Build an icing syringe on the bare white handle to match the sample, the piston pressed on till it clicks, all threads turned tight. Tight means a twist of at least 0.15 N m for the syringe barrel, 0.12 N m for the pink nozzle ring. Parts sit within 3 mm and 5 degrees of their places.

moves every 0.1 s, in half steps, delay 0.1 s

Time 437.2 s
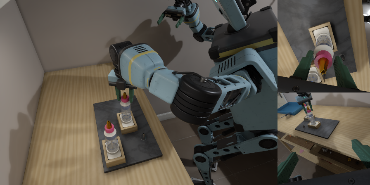C539 R542586510448544427419502559110e618621570 L487626390500600500599500487042e535570329

L500500500500382500500
L500500500500382500500
L500498500500384500500e502492502
L500500500500382500500
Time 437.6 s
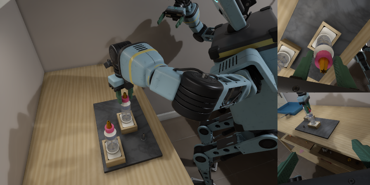C539 R542586510448544427419502559110e618621570 L487626390500600500573500568042e535567330

L500500500500382500500
L500500502500382500500e502488504
L500498502500382500500
L500500500500382500500
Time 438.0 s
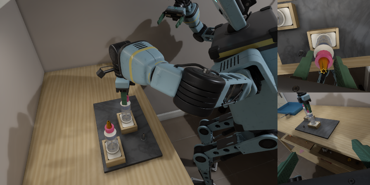C539 R542586510448544427419502559110e618621570 L487626390500600500495500600042e536565330

L500500500500382500500e504488503
L500500500500382500500
L500500500500382500500
L500498500500400500478e504488503
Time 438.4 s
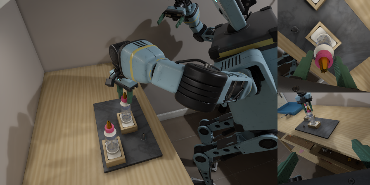C539 R542586510448544427419502559110e618621570 L487626390500600500420500560042e537562331

L500500500500446500500
L500500500500484500500
hold
L500500500500518500500
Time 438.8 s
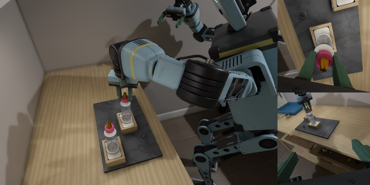C539 R542586510448544427419502559110e618621570 L487626390500600500402500517032e537561332

L500502500500564500500
L500502500500602500500
L500504498500614500500e495518493
L500504498500616500500
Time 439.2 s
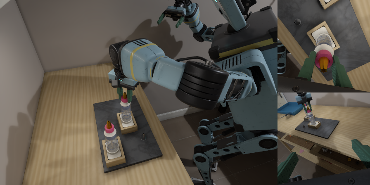C539 R542586510448544427419502559110e618621570 L487626391500600500417500556032e537562331

L500504500500618500500
L500504500500618500500e495518495
L498504500500618500500
L498504500500618500500
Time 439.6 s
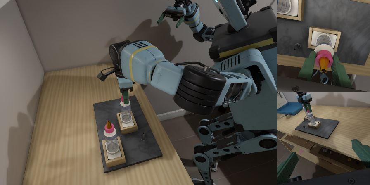C539 R542586510448544427419502559110e618621570 L487626390500600500500500600032e536566330

L500504500500618500500
L500504500500618500500e497518492
L500504500500616500500
L500504500502616500500
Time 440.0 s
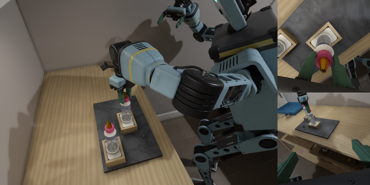C539 R543586510448544427419502559110e618621570 L487626390500600499570500571032e535568330

L500504500502618500500
L500504500500618500500e498514496
L500504500500618500500
L500504500500618498500
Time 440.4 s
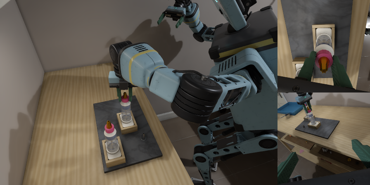C539 R542586510448544427419502559110e618621570 L487626390500600500600500492032e535570329

L500504500500618498500
L500504500500616500500e496514499
L500504500500616500500
L500504500500618498500
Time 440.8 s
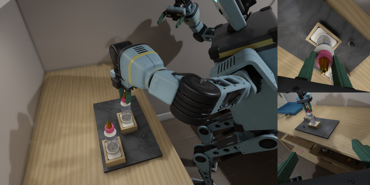C539 R542586510448544427419502559110e618621570 L487626390500600500558500419032e534572329

L500504500500618498500
L500504500500600500500e498508498
L502504500500556500500
hold
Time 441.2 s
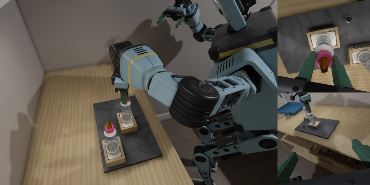C539 R542586510448544427419502559110e618621570 L486626391500600500479500402032e534573328

hold
L500504500500498498511
hold
L500502500500500500500
